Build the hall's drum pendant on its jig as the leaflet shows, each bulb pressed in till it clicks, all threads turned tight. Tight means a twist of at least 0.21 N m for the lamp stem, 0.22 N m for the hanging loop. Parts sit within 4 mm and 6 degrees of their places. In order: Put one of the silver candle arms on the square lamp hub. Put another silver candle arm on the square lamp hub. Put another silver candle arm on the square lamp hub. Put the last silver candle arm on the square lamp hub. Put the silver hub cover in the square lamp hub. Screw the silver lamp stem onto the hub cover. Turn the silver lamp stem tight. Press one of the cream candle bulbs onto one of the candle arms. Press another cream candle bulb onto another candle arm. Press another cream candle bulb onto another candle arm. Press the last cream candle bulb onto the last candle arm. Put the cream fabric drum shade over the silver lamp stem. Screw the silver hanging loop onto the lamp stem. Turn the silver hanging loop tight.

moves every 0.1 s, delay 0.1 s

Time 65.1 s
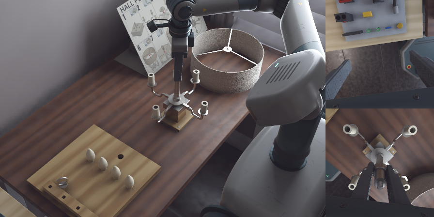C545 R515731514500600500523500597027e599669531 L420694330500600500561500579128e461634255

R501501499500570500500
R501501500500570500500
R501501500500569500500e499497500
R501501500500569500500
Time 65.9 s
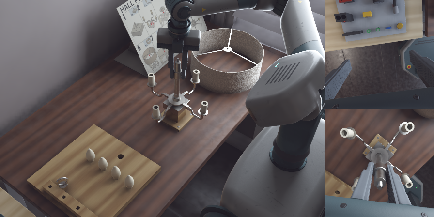C545 R515731514500600500595500468027e598666530 L420694330500600500561500579128e461634255

R501501500501568500500
R501501500500551500500
R501501500500529500500
hold
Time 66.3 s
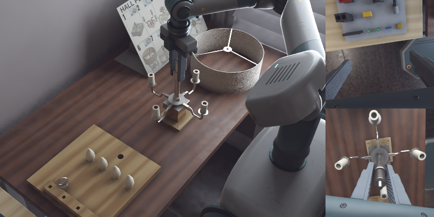C545 R515731514501600500550500413027e598665530 L420694330500600500561500579128e461634255

hold
hold
hold
R501501500500499500510
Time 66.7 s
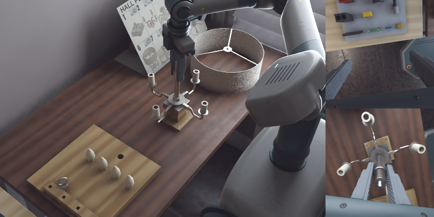C545 R515731514501600500545500411027e598665530 L420694330500600500561500579128e461634255

R501501500500499500509
hold
hold
R501499499500491500500
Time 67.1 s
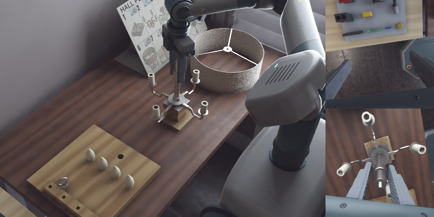C545 R515732514501600500545500411036e598665530 L420694330500600500561500579128e461634255

R501499499500469500500e499499500
R501499500500448500500
R501499500500435500500
R501499500499430500500e499504501
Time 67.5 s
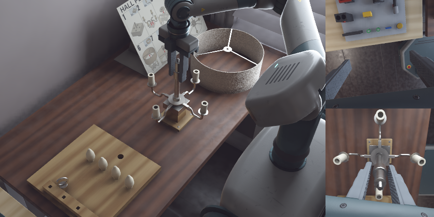C545 R515732514501600500582499443036e598666530 L420694330500600500561500579128e461634255

R501499500499429500500
R501499500499429500500
R501499500500429500500e499505501
R501499499500429501500
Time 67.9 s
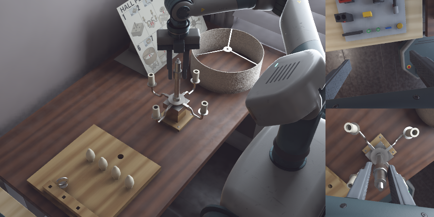C545 R515732514501600500597499525036e598667531 L420694330500600500561500579128e461634255

R501500499500429500500e499502500
R501499499499429500500
R501499500499429500500
R501499500499429500500
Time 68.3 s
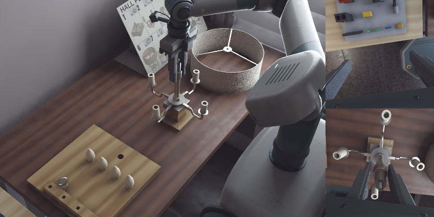C545 R515732514501600500545500589036e598669531 L420694330500600500561500579128e461634255

R502500500500429500500e501504501
R501499500500428500500
R501499500500428500500
R501499500499429500500e498502500
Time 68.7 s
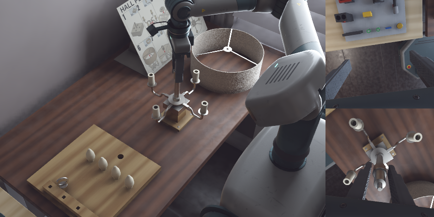C545 R515732514501600500462500593036e598670531 L420694330500600500561500579128e461634255

R501499500499429500500
R501499500499429500500
R501499499500429500500
R501499499500429500500e500504501
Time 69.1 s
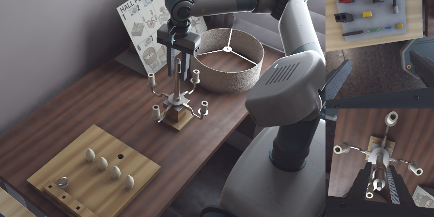C545 R515732514500600500405500532036e598671531 L420694330500600500561500579128e461634255

R501499500500429500500
R501499500500429500500
R501499500500429500500e498501500
R502500500500429500500
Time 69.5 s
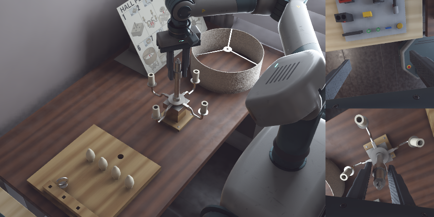C545 R515732514500600500413500450036e598673531 L420694330500600500561500579128e461634255

R501499500500429500500
R502499499500429500500
R501499499500432500464e497502500
R501499500500452500500
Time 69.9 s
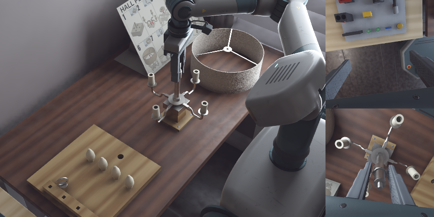C545 R515731514500600500480500402036e598674531 L420694330500600500561500579128e461634255

R501499500500475500500
hold
R501499500500502500500
R501499500500524500500
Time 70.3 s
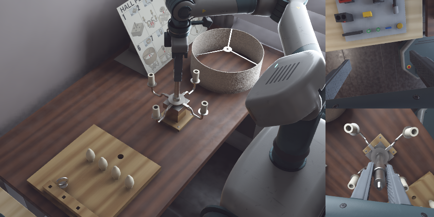C545 R515731514500600500501500400027e598674531 L420694330500600500561500579128e461634255

R501499500500547500500
R501499500500563500500
R501499500500569500500e500497500
R501499500500570500500
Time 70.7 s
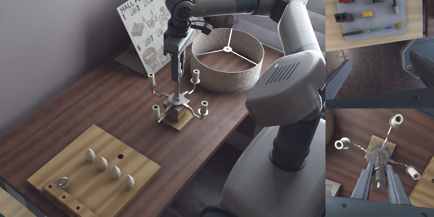C545 R515731514500600500441500419027e598673531 L420694330500600500561500579128e461634255

R501499500500571500500
R501499500500571500500e500496500
R501499500500572500500
R501499500500571500500
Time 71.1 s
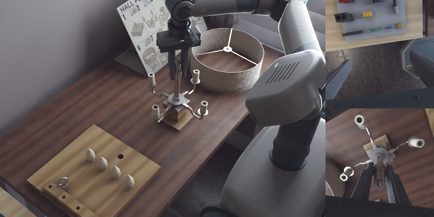C545 R515732514500600500400500491027e598672531 L420694330500600500561500579128e461633255

R501499500500571500500e499494499
R501499500500571500500
R501499500500572500500
R501499500500572500500
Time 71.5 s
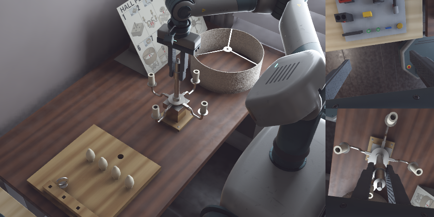C545 R515732514500600500428500569027e598671531 L420694330500600500561500579128e461634255

R502499500500571500500e499495499
R502499500500571500500
R502499500500571500500
R501499500500571500500
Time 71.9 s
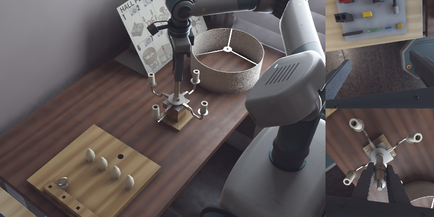C545 R515732514500600500505500600027e599669531 L420694330500600500561500579128e461634255

R501499499500571499500e498495500
R501499499500571499500
R502499499500572500500
R502499500500572500500
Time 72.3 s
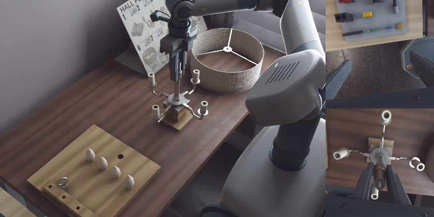C545 R515732514500600500579500562027e599668531 L420694330500600500561500579128e461634255

R502499500500571500500e498495499
R501499500500571499500
R501499499500571500500
R501499499500571500500e498495499
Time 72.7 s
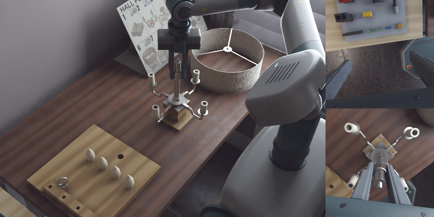C545 R515732514500600500598500481027e599667530 L420694330500600500561500579128e461634255

R501499499500571500500
R501499500500571500500
R501499500500555500500
R501499500500531500500
